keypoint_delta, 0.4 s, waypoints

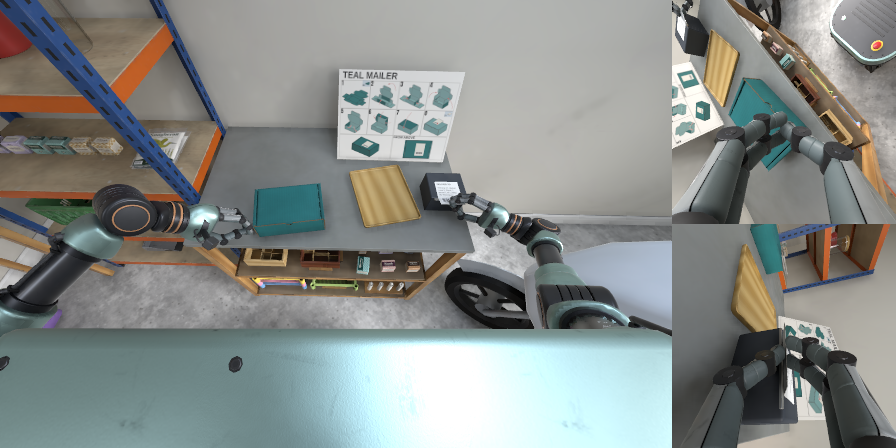R 372 606 425, -85 9 52, 0 -98 18, 0, tips 0 -6 145, 12 9 146, -12 6 146. L -229 513 278, 50 82 29, -61 57 -55, 0, tips 0 4 144, 12 -5 146, -12 -4 147. Base. Head 0 60. Camera 687, 0 87 50, 100 0 0

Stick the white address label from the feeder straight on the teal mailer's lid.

R500496492t500508496i500494498m500494497 L500500500t500499499i500500500m500502499 B500500500
